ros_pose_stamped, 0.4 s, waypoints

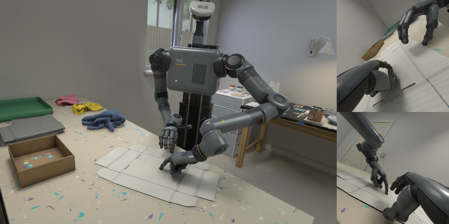R 392 16 36, 67 23 -70, 73 -2 69, 50, tips 18 14 124, 27 81 124, 6 81 125, -16 81 121. L 523 98 -2, 3 -14 -99, -15 98 -15, 0, tips 35 -77 94, 30 -115 118, 6 -40 65, -13 -38 60. Base. Camera 1172 295 482, -89 -34 -31, -38 92 7
right_pose: {position: {x: 0.3920, y: 0.0159, z: 0.0360}, orientation: {x: 0.630, y: 0.675, z: 0.339, w: 0.182}}
right_gripper: {position: 0.0499}
right_thumb: {thumb_x: 0.0179, thumb_y: 0.0144, thumb_z: 0.1236}
right_index: {index_x: 0.0267, index_y: 0.0809, index_z: 0.1244}
right_middle: {middle_x: 0.0056, middle_y: 0.0806, middle_z: 0.1246}
right_ring: {ring_x: -0.0156, ring_y: 0.0807, ring_z: 0.1211}
left_pose: {position: {x: 0.5228, y: 0.0982, z: -0.0017}, orientation: {x: -0.078, y: 0.994, z: -0.072, w: 0.010}}
left_gripper: {position: 0.0000}
left_thumb: {thumb_x: 0.0352, thumb_y: -0.0773, thumb_z: 0.0944}
left_index: {index_x: 0.0301, index_y: -0.1155, index_z: 0.1180}
left_middle: {middle_x: 0.0056, middle_y: -0.0402, middle_z: 0.0647}
left_ring: {ring_x: -0.0131, ring_y: -0.0380, ring_z: 0.0595}
base: {forward: 0.0000, left: 0.0000, turn_left: 0.000}

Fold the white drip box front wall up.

right_pose: {position: {x: 0.4019, y: 0.0151, z: 0.0300}, orientation: {x: 0.629, y: 0.675, z: 0.338, w: 0.184}}
right_gripper: {position: 0.0587}
right_thumb: {thumb_x: 0.0149, thumb_y: 0.0053, thumb_z: 0.1238}
right_index: {index_x: 0.0266, index_y: 0.0811, index_z: 0.1244}
right_middle: {middle_x: 0.0056, middle_y: 0.0802, middle_z: 0.1247}
right_ring: {ring_x: -0.0155, ring_y: 0.0803, ring_z: 0.1212}
left_pose: {position: {x: 0.5219, y: 0.0985, z: -0.0146}, orientation: {x: -0.077, y: 0.996, z: -0.046, w: 0.005}}
left_thumb: {thumb_x: 0.0352, thumb_y: -0.0771, thumb_z: 0.0945}
left_index: {index_x: 0.0290, index_y: -0.1005, index_z: 0.1238}
left_middle: {middle_x: 0.0056, middle_y: -0.0402, middle_z: 0.0646}
left_ring: {ring_x: -0.0128, ring_y: -0.0380, ring_z: 0.0595}
base: {forward: 0.0000, left: 0.0000, turn_left: -0.001}
